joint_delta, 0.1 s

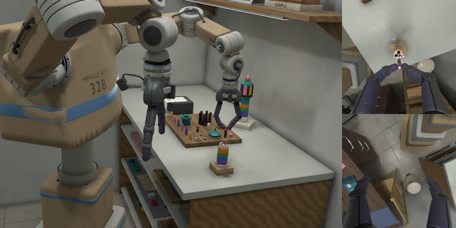R joints 135 40 -106 124 -83 35 81, 313 -265 354, 0 0 -100, 0 100 0, 126, tips 0 -74 146, 0 74 147. L joints 106 33 -117 84 -72 14 -30, 451 310 189, 1 0 -100, 98 18 1, 5, tips 0 12 145, 0 -9 146. Torso joints 537. Base. Camera 488 -1042 701, -17 93 -34, 98 20 5

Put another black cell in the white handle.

L491525496519515477496495t500491496i500514493 B500500500
